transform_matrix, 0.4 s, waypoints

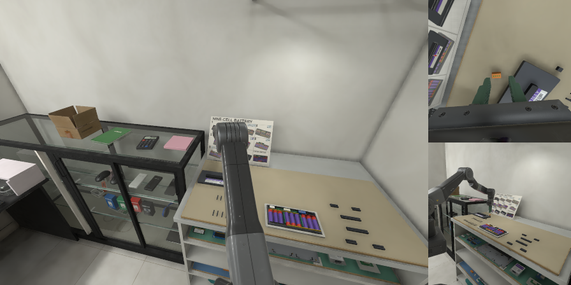R 717 265 918, -1 -1 -100, -75 -66 1, 35. Base. Camera -83 36 1552, 80 33 -50, 38 -93 0
matrix: 0.663 -0.749 -0.009 0.717 -0.749 -0.663 -0.007 0.265 -0.001 0.012 -1.000 0.918; gripper: 0.035
base: 0.000 0.000 0.000

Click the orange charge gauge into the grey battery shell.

matrix: 0.650 -0.760 -0.003 0.722 -0.760 -0.650 0.000 0.275 -0.002 0.002 -1.000 0.908
